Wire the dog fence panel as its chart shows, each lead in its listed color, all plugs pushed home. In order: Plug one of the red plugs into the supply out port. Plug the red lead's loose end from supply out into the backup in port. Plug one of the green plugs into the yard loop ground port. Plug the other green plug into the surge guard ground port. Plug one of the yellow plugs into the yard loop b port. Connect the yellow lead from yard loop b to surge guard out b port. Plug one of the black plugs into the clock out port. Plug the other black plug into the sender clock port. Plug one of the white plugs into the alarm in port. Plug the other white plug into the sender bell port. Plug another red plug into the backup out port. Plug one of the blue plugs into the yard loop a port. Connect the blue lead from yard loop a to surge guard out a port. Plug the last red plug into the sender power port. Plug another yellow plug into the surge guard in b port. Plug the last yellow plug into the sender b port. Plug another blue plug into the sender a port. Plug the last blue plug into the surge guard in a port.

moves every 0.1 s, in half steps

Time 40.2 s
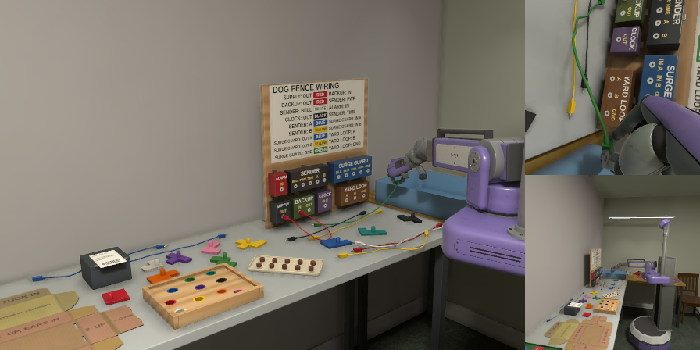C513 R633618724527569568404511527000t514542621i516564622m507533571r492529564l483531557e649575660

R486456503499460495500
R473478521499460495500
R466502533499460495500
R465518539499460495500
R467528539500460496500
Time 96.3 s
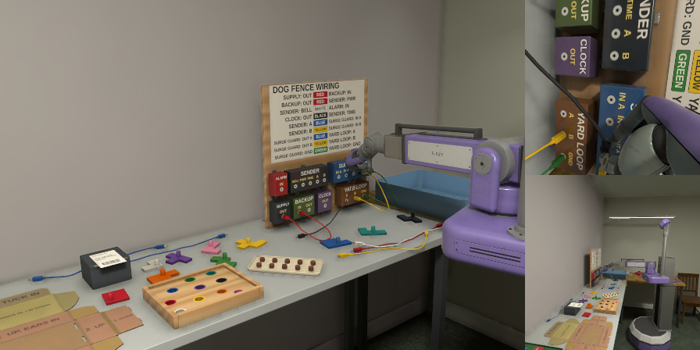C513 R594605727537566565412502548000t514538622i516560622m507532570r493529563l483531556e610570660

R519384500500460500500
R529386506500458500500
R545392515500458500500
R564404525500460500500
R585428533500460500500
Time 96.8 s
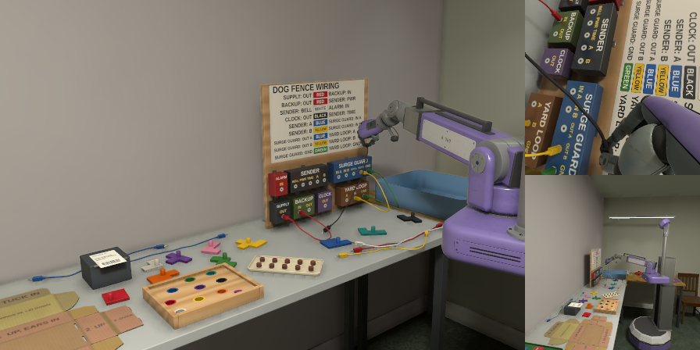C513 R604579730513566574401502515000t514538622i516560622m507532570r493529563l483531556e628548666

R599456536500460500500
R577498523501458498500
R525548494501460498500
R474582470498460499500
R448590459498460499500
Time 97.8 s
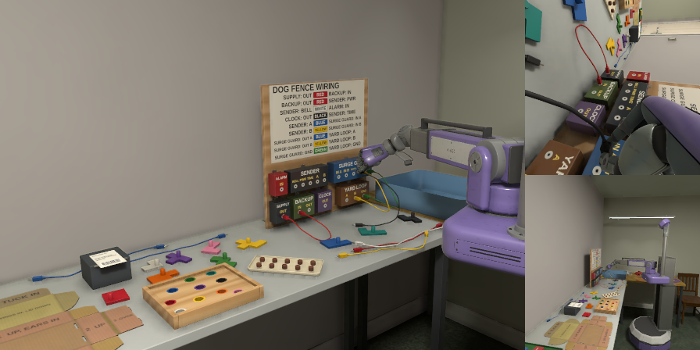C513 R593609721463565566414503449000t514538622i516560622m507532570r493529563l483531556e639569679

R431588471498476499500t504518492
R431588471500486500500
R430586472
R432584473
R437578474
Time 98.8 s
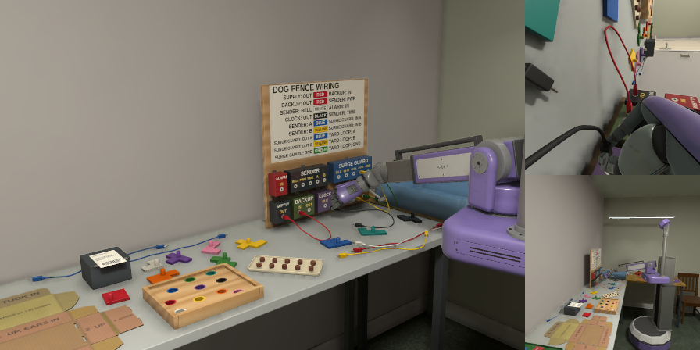C513 R567640712457565563419504441000t515538622i516560622m507532570r493529563l483531556e617597675

hold
R501498498
hold
hold
hold
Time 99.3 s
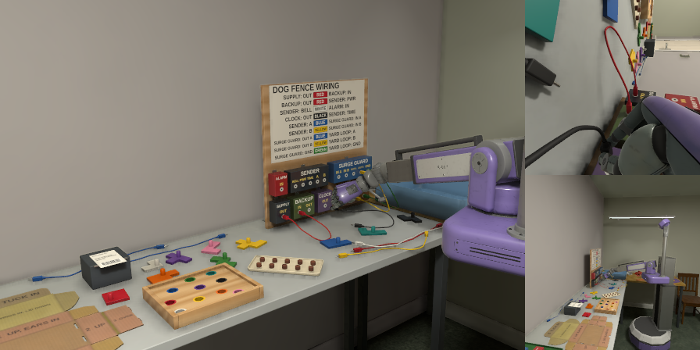C513 R567640712457565563419503441000t515538622i516560622m507532570r493529563l483531556e617597675

hold
hold
hold
R498498503
R495498509
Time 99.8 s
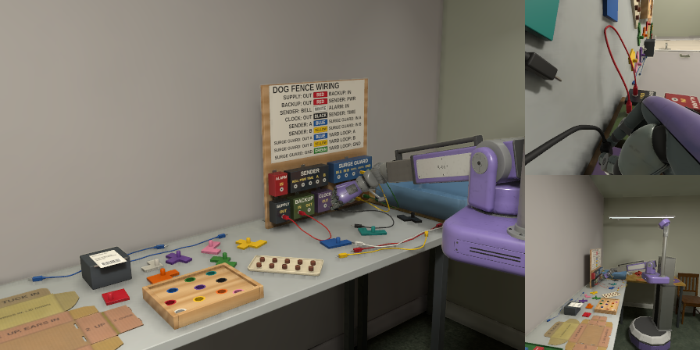C513 R567640712457565563419503441000t515538622i516560622m507532570r493529563l483531556e617597676

R493500512500498500500
R493500512
R493498512
R494498510
R492498509
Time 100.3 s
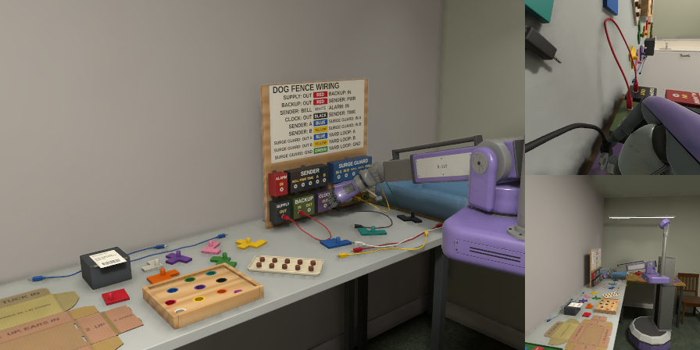C513 R565641715457566562420503441000t515538622i516560622m507532570r493529563l483531556e615598679

R493498508
R495498509500498500500
R497498510500496500500t504519492i501488497
hold
R499498502500498500500
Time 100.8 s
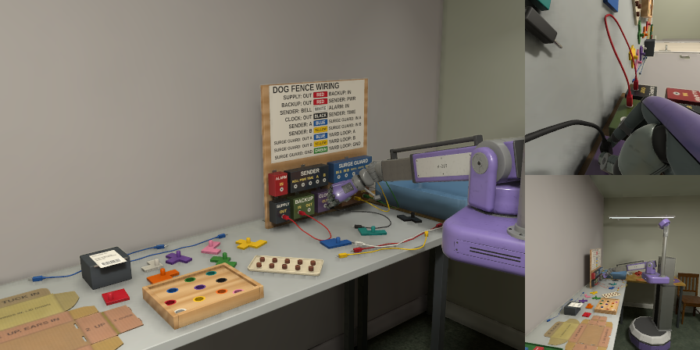C513 R564641717456566561421503439000t516538622i516560622m507532570r493529563l483531556e614598682

hold
hold
hold
hold
R499500502
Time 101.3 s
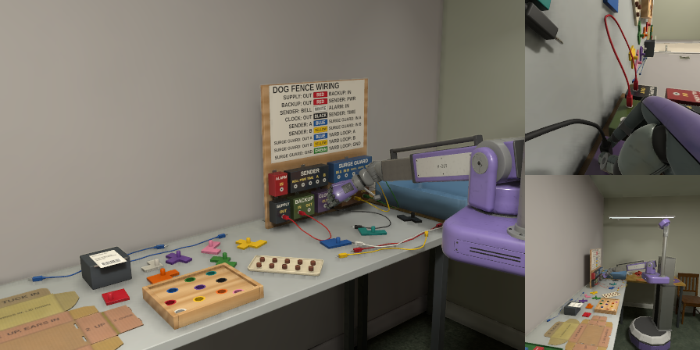C513 R564641717456566561421503439000t516538622i516560622m507532570r493529563l483531556e614598682

Rt504527487i504479493m500500501r499500500l501500501
R496498502500498500500t505533482i505473489
R495498504500496500500t505533481i504471488m500501500r499500499
R496498507500494500500t505534481i503468486
R494500510500492500500i505468486m500500499
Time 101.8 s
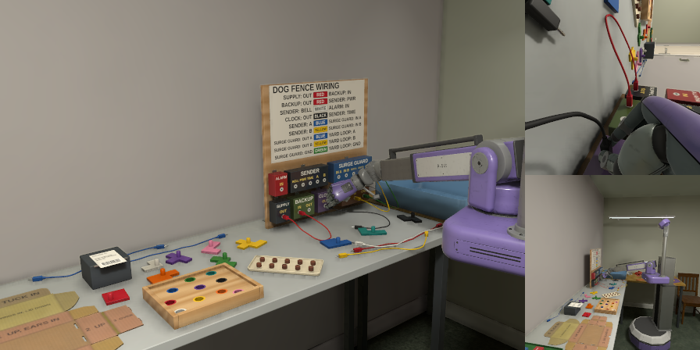C513 R563641718454566560423503437000t517540622i516561622m507533570r492529564l483531557e614598684

R495500513500492500500
R493500515500492500500
R492500516500492500500
R491502518500492500500t502532482
R491504518
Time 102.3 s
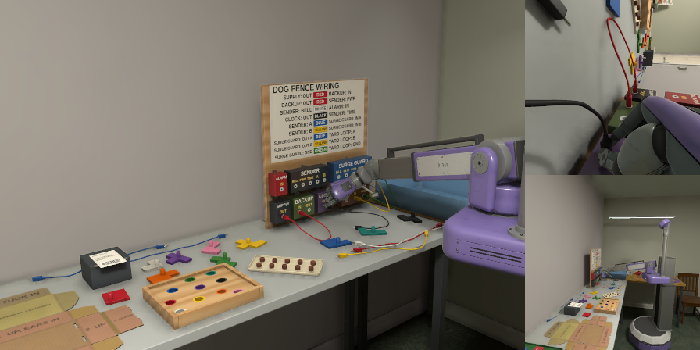C513 R562640720450566556428503431000t519542622i516562622m507533570r492529564l483531557e613598690

R490504520502496501500
hold
hold
hold
R496504507500502500500t499516493i503482495r500500499l501500500
R502502501t499500500i500499500r500500499l500500499
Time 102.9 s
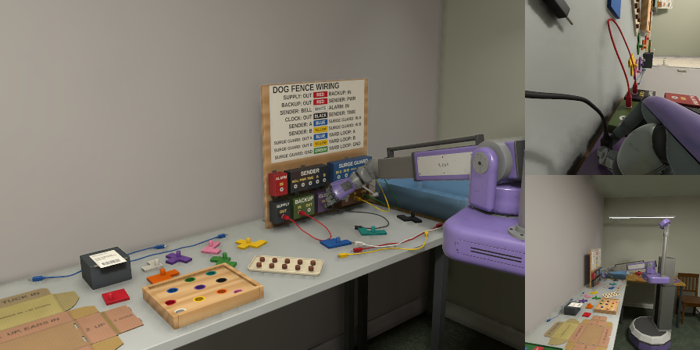C513 R562640720449566555429503430000t520543621i516564623m507533570r492529564l483531556e613598691

R503502499t500499500i500501500r499500500l500500501
Rr499500500l500500501
R503500499t500500499r500500501
R505496496t500499500i500501500r501500500l501500500
R506488494t500495500i500504500m500500501l501500501
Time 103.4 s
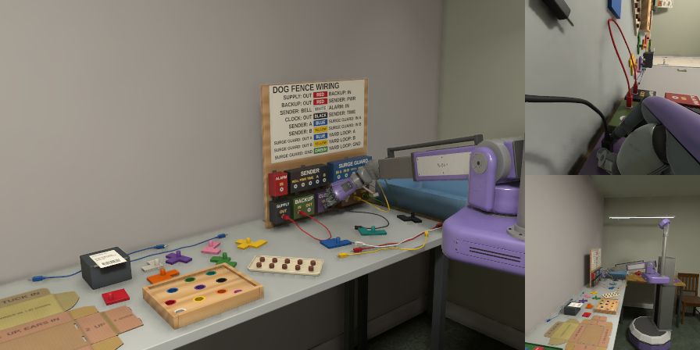C513 R562640720449566555428503430000t520540621i515567623m507532570r492529565l483531557e614598690

R509480489t498489500i500505500m500500503r500500503l500500506
R521474473498502499500t497490500i500503500m499502511r499501510l500500509
R536474459497508498500t496494501i500499500m499501507l500500505
R549472450492518493500t497497501i500499500m499503510l500501507
R556472450489528491500i500498500m500502508r499502504l500501506
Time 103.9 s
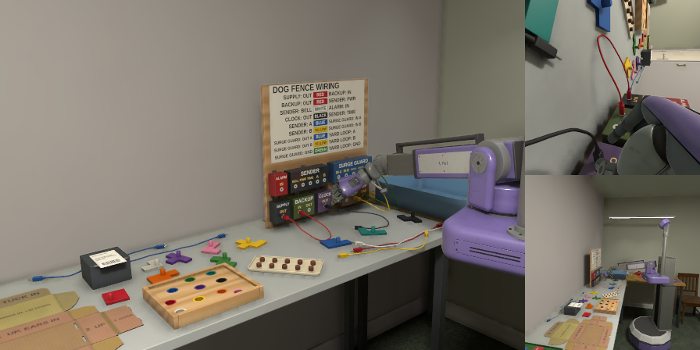C513 R570634712456569557423503437008t516529622i515569623m506535582r492530575l482531566e619592681

R559474456486534489500i500498500m500502507r500501503l500501502
R560478466485536491500i500497500r500501502l500501502
R559480475483536490500l500501502
R560482478482536491500l500501503
R561484483482536491500
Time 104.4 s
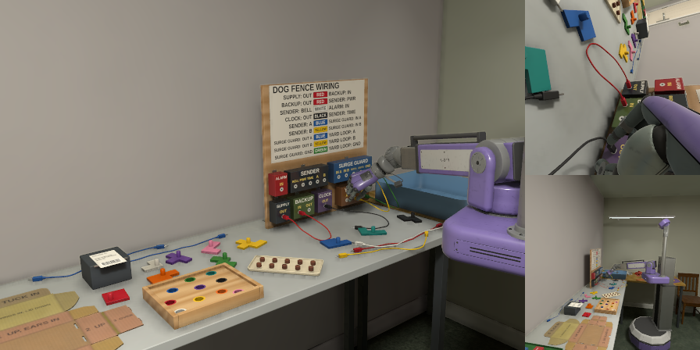C513 R586630704480580556407503463007t516529622i515566623m506536587r491531578l482532570e627583666

R564486487483536494500
R565488492483536494500
R566488495481538496500
R566490500481536496500
R568490503480536498500
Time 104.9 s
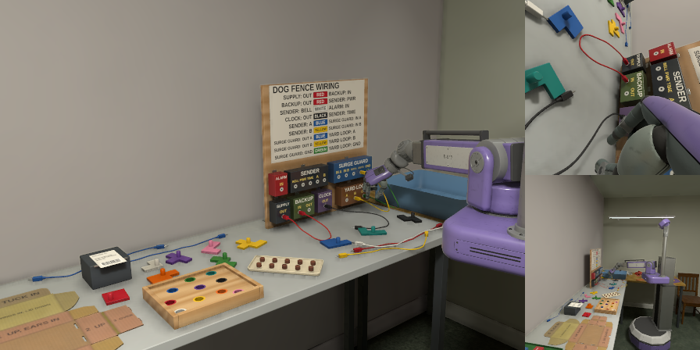C513 R604627703499589546400503493007t516529622i515566623m506536587r491532578l482533570e635578661

R567492505479536499500
R568494508481536500500
R568494511483536501500
R567494512483536501500
R567496512482536503500
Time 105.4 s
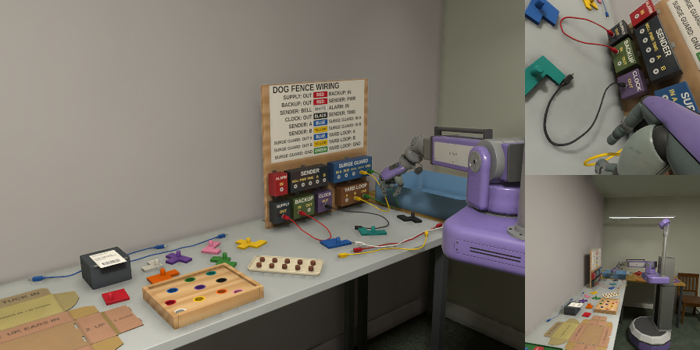C513 R621626705510595529403502524007t516529622i515566623m506536587r491532578l482533570e646575662

R563498515482534503500
R543498510489522503500
hold
R503498499500502500500
hold
hold
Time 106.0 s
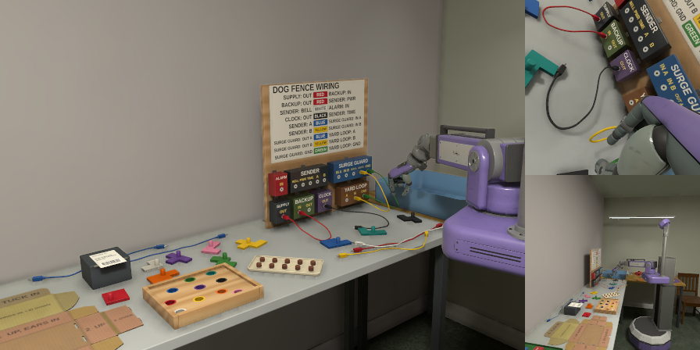C513 R628626706511597521407503537007t516529622i515566623m506536587r491532578l482533570e651574664

hold
R498500499
hold
R498500499
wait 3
B501502500
B502506500
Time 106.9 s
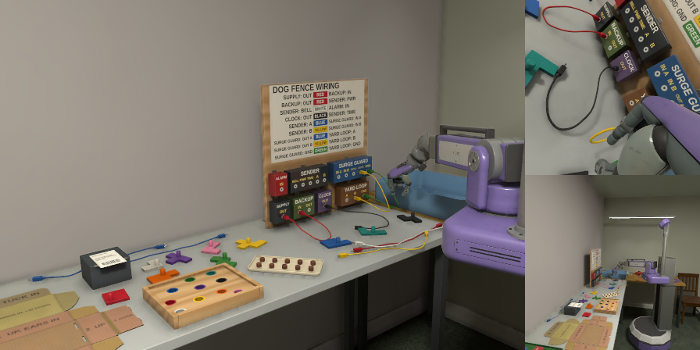C513 R627626706511597521407503536007t516529622i515566623m506536587r491532578l482533570e651574664

B505513500
B507521500
B510528501
B512534501
B514539501
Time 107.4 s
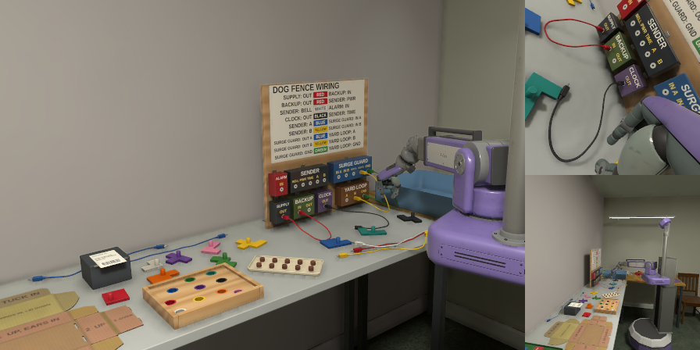C513 R614626698511597521407503536007t516529622i515566623m506536587r491532578l482533570e639574657

B516545501
B518550501
B519555500
B520558501
B522561501
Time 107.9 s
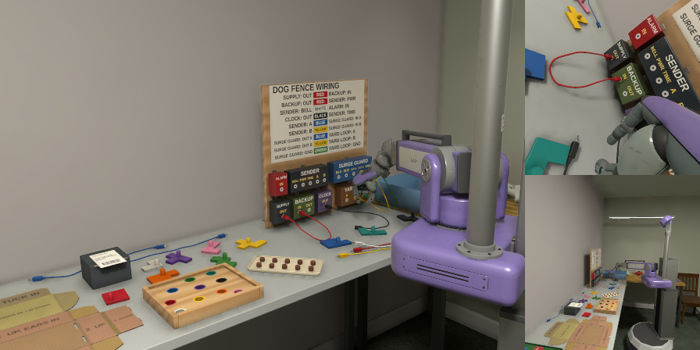C513 R586626682511597521407503536007t516529622i515566623m506536587r491532578l482533570e613574642

B523563501
B523565501
B523566501
B524567501
B524566501
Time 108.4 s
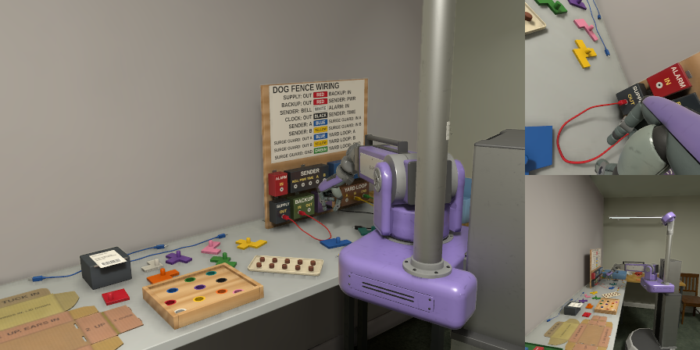C513 R552626662511597521407503536007t516529622i515566623m506536587r491532578l482533570e579574622

B523564501
B522562501
B521560501
B519556501
B518552501
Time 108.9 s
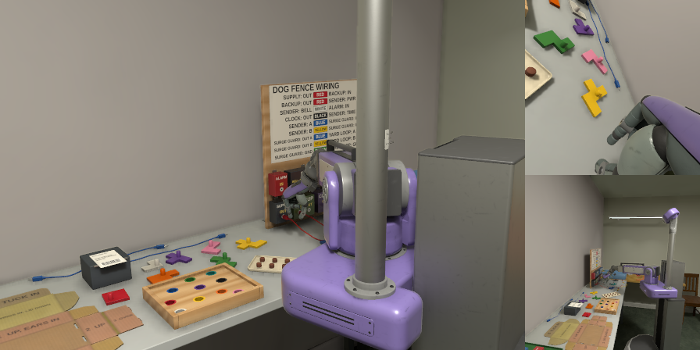C513 R521626644511597521406503535007t516529622i515566623m506536587r491532578l482533570e548574604

B517547501
B515541501
B513536501
B511530500
B508523500
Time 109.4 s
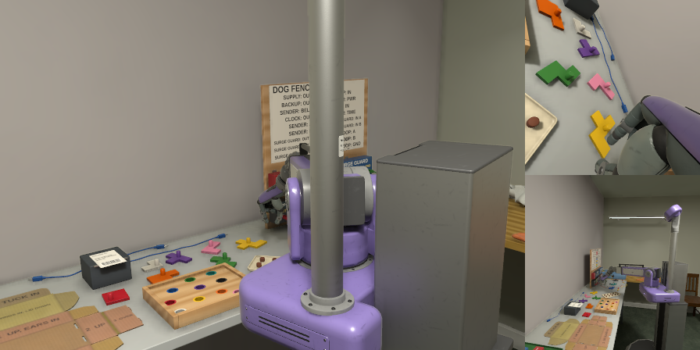C513 R502626633511597521406503535007t516529622i515566623m506536587r491532578l482533570e528574592

B505516500
B503509500
hold
hold
hold
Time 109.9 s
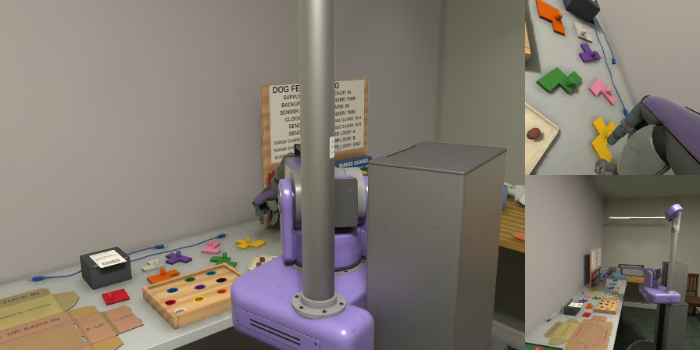C513 R500626631511597521406503535007t516529622i515566623m506536587r491532578l482533570e524574589

hold
hold
R512498503497508501500
R526498507493516503500
R533498511491520504500
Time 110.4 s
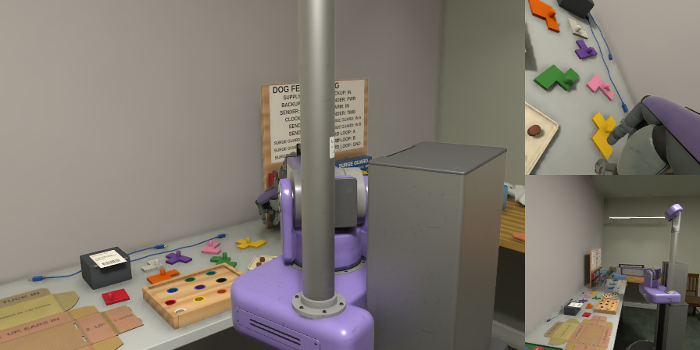C513 R503626632511598518409503541007t516529622i515566623m506536587r491532578l482533570e525574590

R538500511491522504500
R547500514488528504500
R559500519486532508500
R566500523485536510500
R567500524486536512500
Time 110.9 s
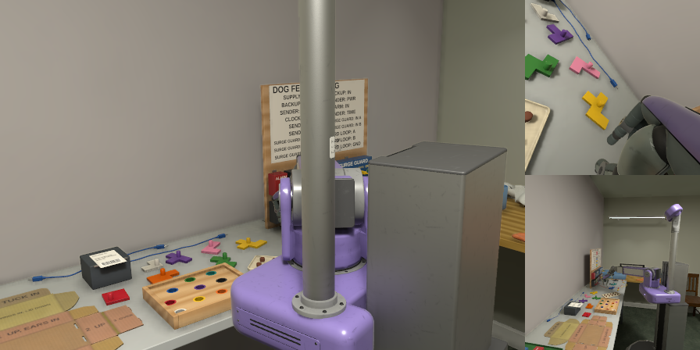C513 R516627636507600504423503563007t516529622i515566623m506536587r491532578l482533570e534573594

R569502525486536512500
R569502525487536513500
R566504526487536513500
R566504526489538514500
R565504527489536514500
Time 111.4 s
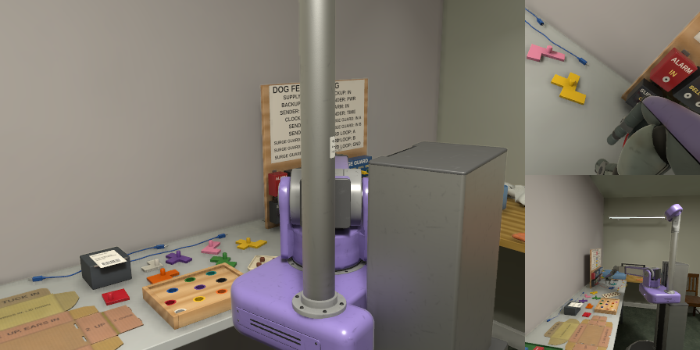C513 R533628642493599492446503584007t516529622i515566623m506536587r491532578l482533570e549575600

R567504528491536515500
R564506529492536516500
R564506529495536516500
R564506529495536516500
R564508529494536517500
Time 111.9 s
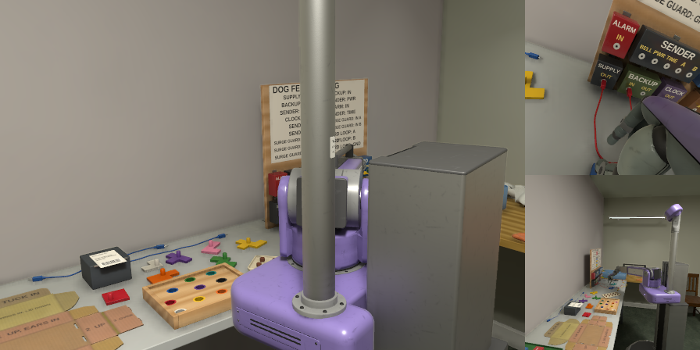C513 R549629650475596491474503597007t516529622i515566623m506536587r491532578l482533570e564578604

R564508529496536519500
R563508531499536518500
R563508531499536518500
R560510532499536518500
R564512534501536517500
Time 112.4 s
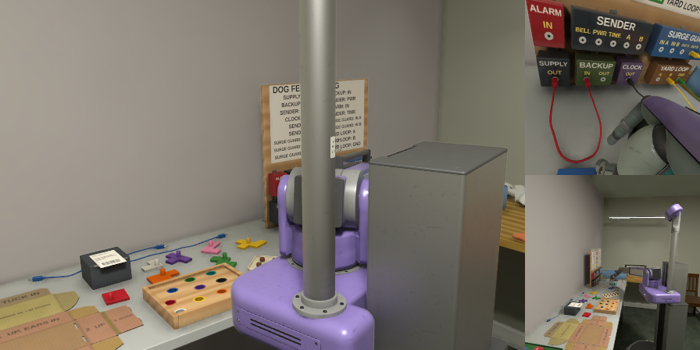C513 R564632658458591499505503600007t516529622i515566623m506536587r491532578l482533570e577583607

R567512540504536516500
R575516550503528514500
R581522560502520508500
R578526565
R564526564502504501500
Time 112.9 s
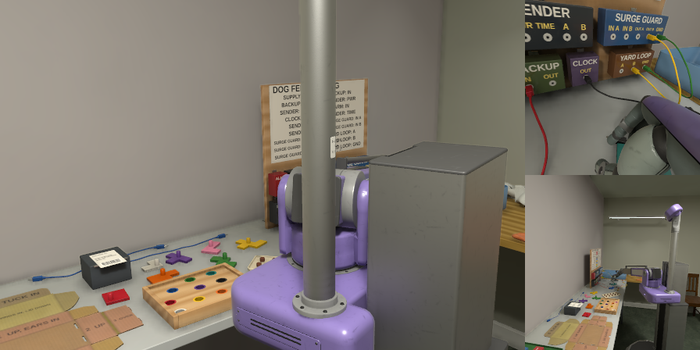C513 R583637673451587508522503597007t516529622i515566623m506536587r491532578l482533570e593590616

R539526556
R516524543
R502514524
R499504509
hold
hold
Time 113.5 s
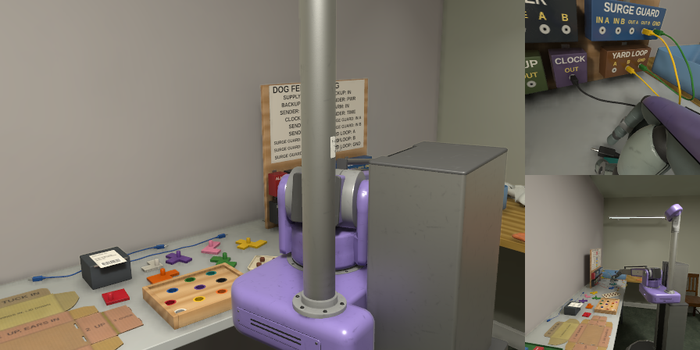C513 R587641681451586509523503597007t516529622i515566623m506536587r491532578l482533570e598594626

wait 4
R498496496
hold
hold
hold
R492510516
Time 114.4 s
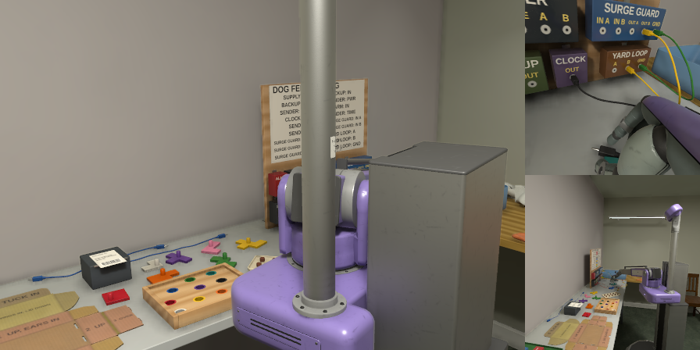C513 R586641680451586509523502597007t516529622i515566623m506536587r491532578l482533570e598594625

R486522531
R484536535498500499500
R486542527
R491538515
R495528504
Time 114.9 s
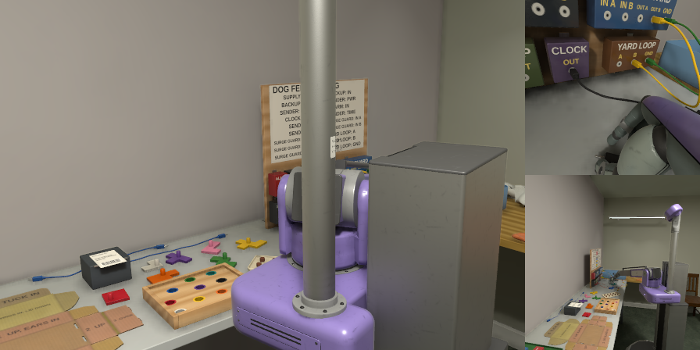C513 R584650687451587508522503597007t516529622i515566623m506536587r491532578l482533570e596601632

R502516497
R508504498
R511498497t499500500
R511498497
R511498497
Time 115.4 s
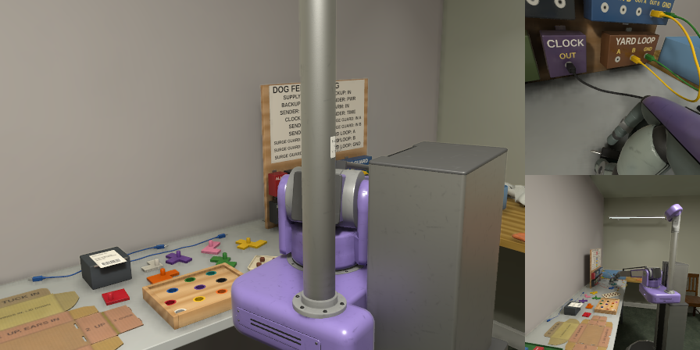C513 R585652687451587509523503597007t516529622i515566623m506536587r491532578l482533570e597604632

R510498499t498500499
R505498499
Rt498500499
Rt499501500i500498500
Rt500504500i501495499
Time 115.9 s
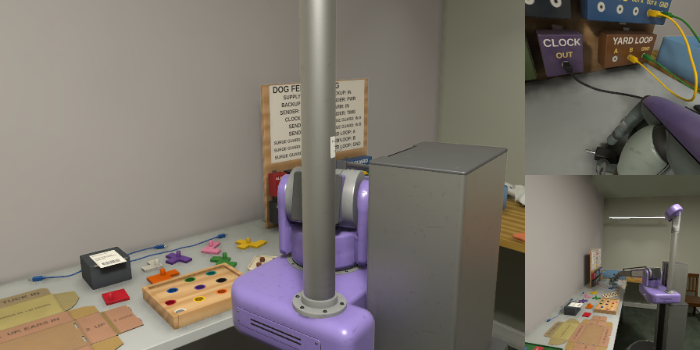C513 R587652687451587509523503597007t515529621i515566623m506536587r491532578l482533570e598604632

hold
Ri500498500
Rt500503500i499502500
Rt499503500
Rt499504501i500499500
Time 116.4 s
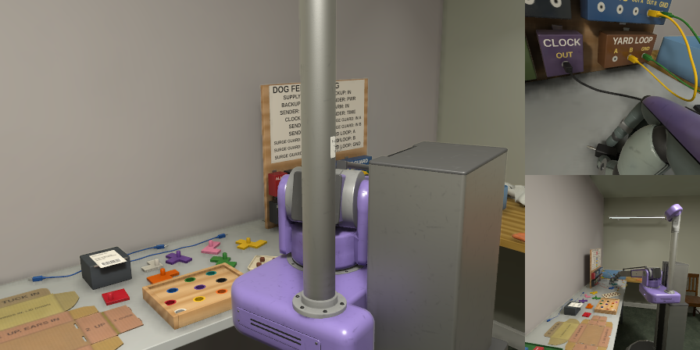C513 R587652687451587509523503597001t515534622i516563622m506536587r491532578l482533570e598604632

Rt500504500i501496499
Rt500504500i501495499
R498500499t500501499i500501500
Rt500507497i500496499m500500499r500499499l501500500
Rt501513495i502489498m500498496r500499496l501499496
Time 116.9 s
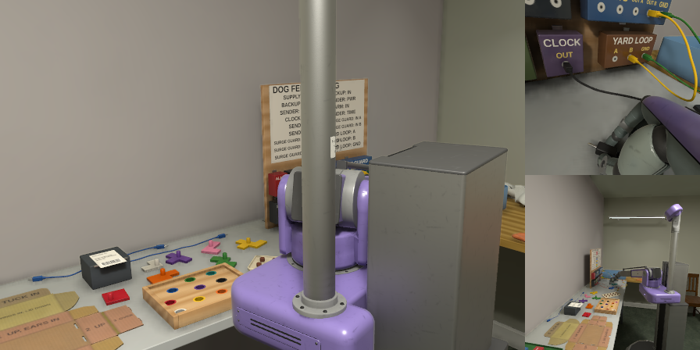C513 R587652687451587508523503597000t516536622i516562622m506536586r491531578l482532570e598604632

Rt501516494i502484496
Rt501512496i502487497m500498496r500499496l502499496
Rt500508497i501493498m500498496r500499496l502500496
Rt500506498i501495499m500498496r500499496l501500496
Rm500499496r500499496l501499496
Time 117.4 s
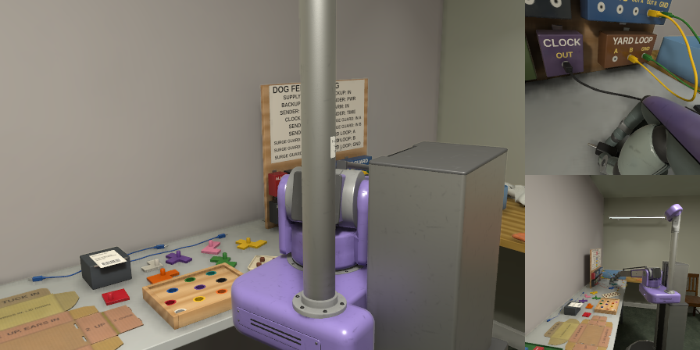C513 R587652687451587509523503597000t516537622i516560622m506533580r492530572l483531563e598604632

Rt500507498m500499496r500499496l500499496
R498494499m500499496r500499496l500500497
R498484499
R497468498m500500497r500500497
R494450499500504500500
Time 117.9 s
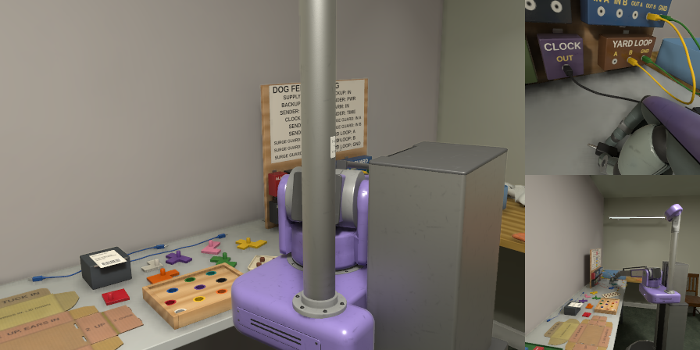C513 R587649687451587509523503597000t515536622i516560622m506532575r492529568l483531559e598601632

R486430501500512500500
R477414503500526500500m500501499r500501498
R466408503500536500500
R457408505500540500500t501508497r500500497
R444416508500540500500t502510496i501492498m501500498l501500500
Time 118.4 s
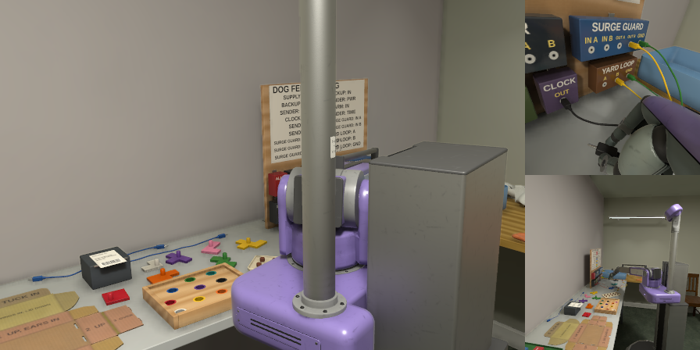C513 R581630688454587519544504590000t515537622i516560622m506533573r492529566l483531558e586584629

R434424512500540500500t502511496i501491498r500500497
R425434516500540500500t502513495i502488497m500500498l501500499
R418444521500540500500t502514494i502487496
R413458525502540501500t502516494i502486496m500500499
R416472531502538501500
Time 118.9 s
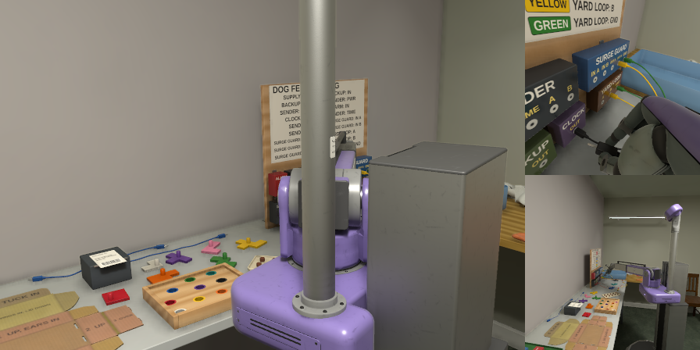C513 R563614693463587533571504570000t516537621i516560622m507533571r492529565l483531557e559571630

R426486535500530500500t502515494m500500499
R443496533500518500500i502485495
R463502522
hold
R497500501t501510496i501490497r499500498
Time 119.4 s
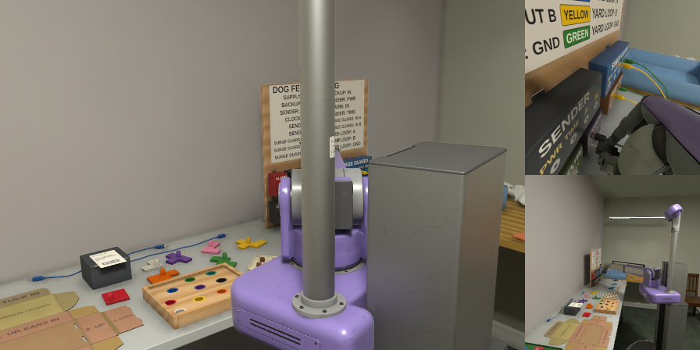C513 R550613700468587538581504559000t516538622i516560622m507533570r492529564l483531557e544570637

R501498498t501505498i501495499
Rm500500501r499500499l500500501
Ri501494499m500500502l500500502
hold
hold
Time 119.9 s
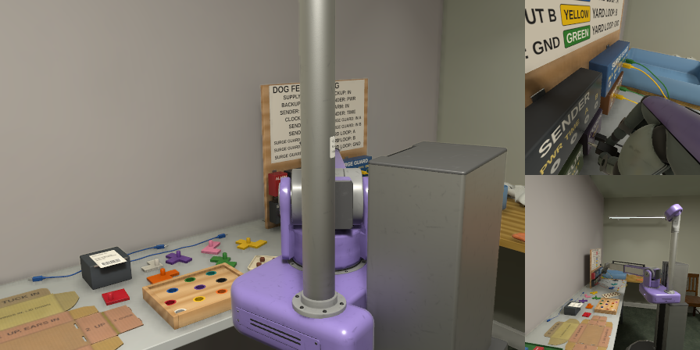C513 R550613700468587538581504559000t516537622i516561622m507533572r492529565l483531557e544570637

R501498498
hold
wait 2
R496498502
R490498508498500499500
R488498512
